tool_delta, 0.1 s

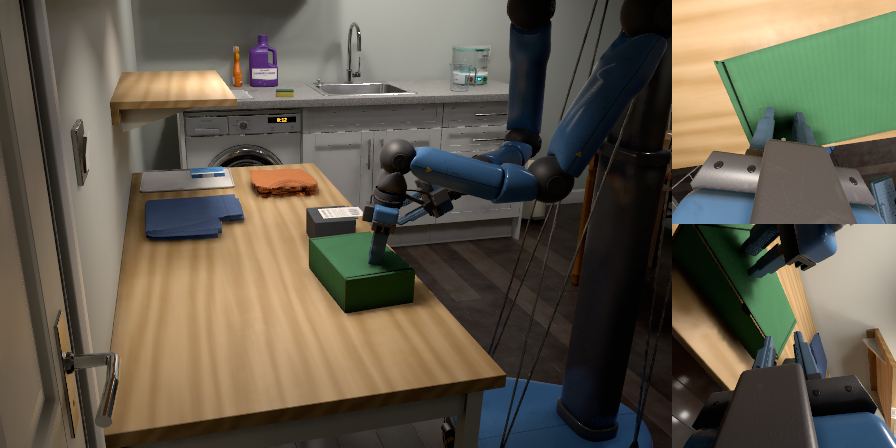R 154 484 1397, -87 39 -30, -43 -90 9, 28. L 93 532 1256, -17 99 1, 8 0 100, 28. Base. Camera 626, 0 34 94, 100 -1 0

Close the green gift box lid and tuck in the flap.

R485500492500496537500 L499500506500500500499 B500500500
